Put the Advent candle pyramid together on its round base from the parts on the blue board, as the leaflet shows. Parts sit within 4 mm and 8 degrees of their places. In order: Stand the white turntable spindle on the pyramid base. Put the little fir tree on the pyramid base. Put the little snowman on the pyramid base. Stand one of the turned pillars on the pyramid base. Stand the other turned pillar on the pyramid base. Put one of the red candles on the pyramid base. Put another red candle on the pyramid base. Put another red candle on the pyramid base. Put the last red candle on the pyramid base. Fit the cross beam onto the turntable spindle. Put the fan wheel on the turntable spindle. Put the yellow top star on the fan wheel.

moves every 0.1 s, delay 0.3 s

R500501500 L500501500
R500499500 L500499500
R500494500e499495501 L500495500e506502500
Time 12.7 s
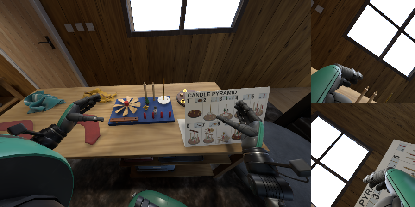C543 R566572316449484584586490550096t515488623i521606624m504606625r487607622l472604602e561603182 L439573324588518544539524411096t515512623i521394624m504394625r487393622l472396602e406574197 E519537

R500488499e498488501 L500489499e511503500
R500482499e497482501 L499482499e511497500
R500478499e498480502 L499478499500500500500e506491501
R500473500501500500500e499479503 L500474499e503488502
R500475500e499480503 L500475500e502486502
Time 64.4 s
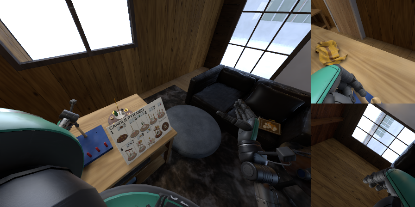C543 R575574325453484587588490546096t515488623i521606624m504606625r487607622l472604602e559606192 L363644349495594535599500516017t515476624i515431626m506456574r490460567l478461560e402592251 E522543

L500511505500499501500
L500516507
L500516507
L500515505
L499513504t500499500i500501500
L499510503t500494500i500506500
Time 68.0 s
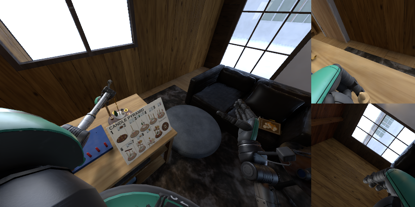C543 R575574325453484587588490546096t515488623i521606624m504606625r487607622l472604602e558606192 L400640396497594535600501507004t515467624i516442626m507455563r490458556l478458551e423589295 E522543

hold
L500503500
L499505500
L499506500500500499500
L499507500
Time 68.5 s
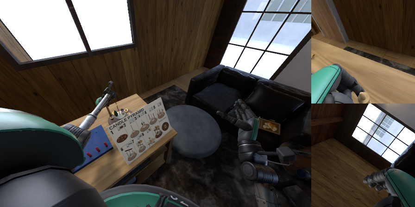C543 R575574325453484587588490546096t515488623i521606624m504606625r487607622l472604602e559606192 L400641396497593536600501506004t515467624i516442626m507455563r490458556l478458551e424589295 E522543

L499507500
L500506501
L500505501
L500504500
hold
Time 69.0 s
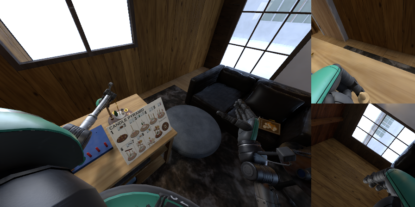C543 R575574325453484587588490546096t515488623i521606624m504606625r487607622l472604602e559606192 L400644396498593536600500506004t515467624i516442626m507455563r490458556l478458551e425589296 E522543

L500502500
L500504500
L500506500
L500506500
L500506501
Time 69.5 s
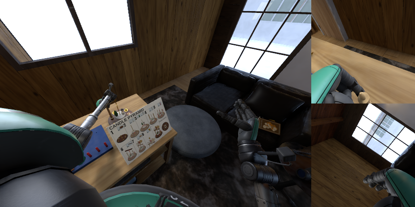C543 R575574325453484587588490546096t515488623i521606624m504606625r487607622l472604602e559606192 L400645397498593536600500506004t515467624i516442626m507455563r490458556l478458551e425589296 E522543

L500506501
L500507500
hold
L500503500
L500501500
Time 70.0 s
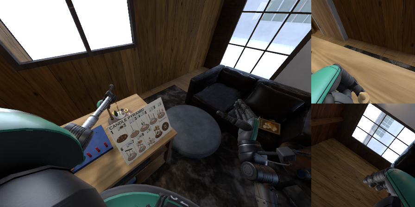C543 R575574325453484587588490546096t515488623i521606624m504606625r487607622l472604602e559606192 L400648397498593536600500506004t515467624i516442626m507455563r490458556l478458551e426589296 E522543

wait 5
Lt501490497i501509497
Lt500498499i500502499
Lt500501500i500499500
Lt500502500i500499500
Lt500502500i500498500
Lt500502500i499498500
Lt500506500i499493500m500500502r500501502l500501501
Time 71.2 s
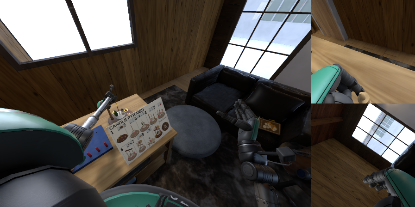C543 R575574325453484587588490546096t515488623i521606624m504606625r487607622l472604602e559606192 L400648396498593536600500506007t515469625i516440626m507455563r490458556l478458551e426589296 E522543

Li499492500m500503504r501503503l501503503
Lt500504500m500500505r500501506l501502506
Lm500502506r500501504l501501504
Lm499500507r500500503l500500502
Lr500500502l500500502
L500498500r500500502
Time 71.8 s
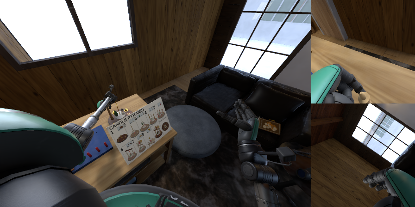C543 R575574325453484587588490546096t515488623i521606624m504606625r487607622l472604602e559606192 L400648396498593536600500506016t515475624i515431626m507456567r490460561l478460555e426589296 E522543

L500488496m500499502r500500502
L499478490500499500500r500500502l500500502
L495472483500497500500r500500502
L489471475500494500500r500500502
L480476466500490500500
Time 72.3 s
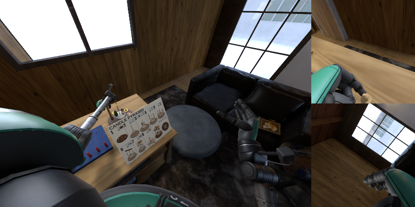C543 R575574325453484587588490546096t515488623i521606624m504606625r487607622l472604602e559606192 L400645395498593536600500506017t515476624i515430626m506457573r490460564l478460557e425590295 E522543

L472483458499487500500l501501501
L467489455499486500500
L464493454499487500500e479502469
L463496454499487500500e480500469
L463498455500486500500e484500470
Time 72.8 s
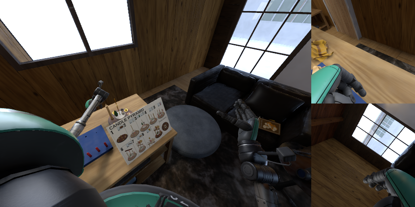C543 R575574325453484587588490546096t515488623i521606624m504606625r487607622l472604602e559606192 L391632379492593535598500522017t515476624i515430626m506457574r490460566l479461560e416593283 E522543

L463500455500486500500
L462504456499486500500
L461508458499486500500
L462514462499486500500
L465522470499487501500e497499489
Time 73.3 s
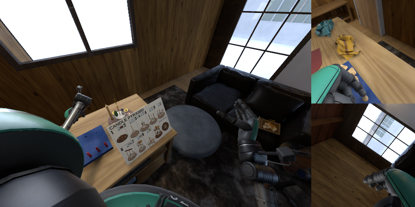C543 R575574325453484587588490546096t515488623i521606624m504606625r487607622l472604602e559606192 L372630355485593533590499544017t515476624i515430626m506457574r490460566l479461560e408594267 E522543

L472528481499489501500e498499497
L482526493500493501500
L492520501500497500500
L497511502
hold
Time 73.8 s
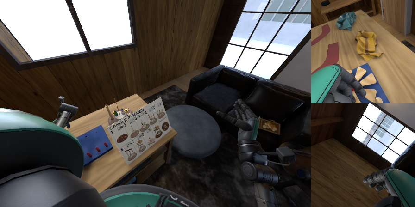C543 R575574325453484587588490546096t515488623i521606624m504606625r487607622l472604602e559606193 L355640340478594528579500562017t515476624i515430626m506457574r490460566l479461560e407595259 E522543

hold
hold
hold
L499508502
L498514504500499501500
L497517505
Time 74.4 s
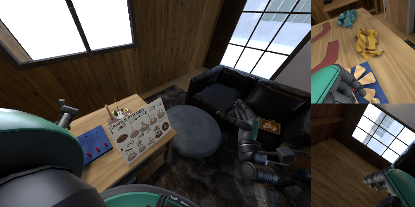C543 R575574325453484587588490546096t515488623i521606624m504606625r487607622l472604602e559606193 L353643341478594528578500563017t515476624i515430626m506457574r490460566l479461560e407595261 E522543

L497516505
L497514504
L498512504t500497500i500505500
L499508502t500495500i500507500
L499505501t500495500i501507500
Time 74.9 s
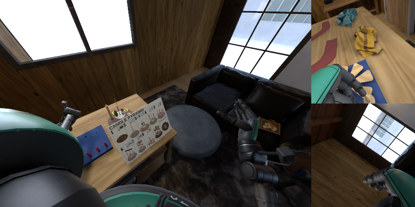C543 R575574325453484587588490546096t515488623i521606624m504606625r487607622l472604602e559606192 L352649342477593527577501564017t515476624i515430626m506457574r490460566l479461560e408595264 E522543

Lt500495500i501508500
Lt500496500i501507500
Lt500496500i501507500
Lt500499500i500504499
Lt500493498i501508497m500500499r500500499l500500499
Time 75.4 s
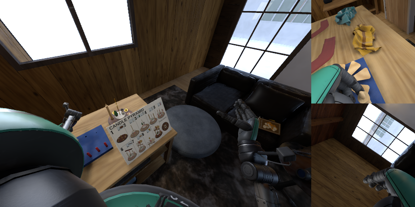C543 R575574325453484587588490546096t515488623i521606624m504606625r487607622l472604602e559606192 L351653343477593527577501564008t515470624i515438626m506456574r490460566l479461560e409595266 E522543

Lt501487496i502513495m500500497r500500497l500500497
Lt502484495i503514495l501500497
Lm500500497r500500497
L500500500t501484495i502515494m500500497r500500497l501499497
L500492500m500500497
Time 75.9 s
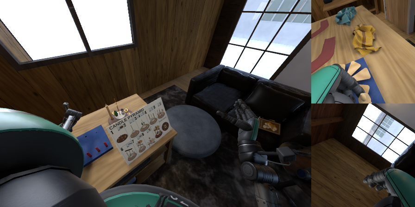C543 R575574325453484587588490546096t515488623i521606624m504606625r487607622l472604602e559606192 L351652343477593527577501564005t515469625i516442626m506456573r490460565l479461559e409595266 E522543

L502482501500501500500t502485495i502516494m500500497r500500497
L509475505500504500500m500500497r500500497l500500498
L518475508500508500500e494497491
L531478515500511500500m500500497r500499497l500500498e497499494
L543482521500513500500e501501500
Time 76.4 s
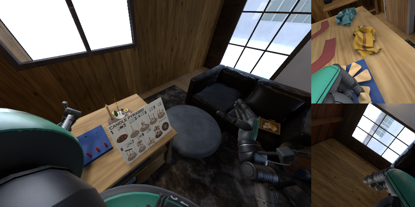C543 R575574325453484587588490546096t515488623i521606624m504606625r487607622l472604602e559606192 L352649343477593528577500563004t514468624i516443626m506456568r490460561l479460555e409595265 E522543

L550486525500513500500m500500497l500499499e505503506
L551488526500513500500e506502510
L551490527500513500500m500499498r499499499l500499499
L550491528500512499500
L550492528500512499500
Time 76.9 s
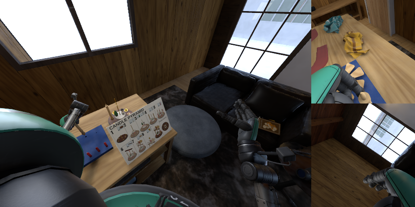C543 R575574325453484587588490546096t515488623i521606624m504606625r487607622l472604602e559606192 L372637353483593532589501546004t515468624i516442626m506456564r490459557l479460552e409596265 E522543

L550493529500512500500r500498499l500499499
L550495530500512500500e512499523
L549496531500513499500
L548497532500513499500
L547498533500513500500
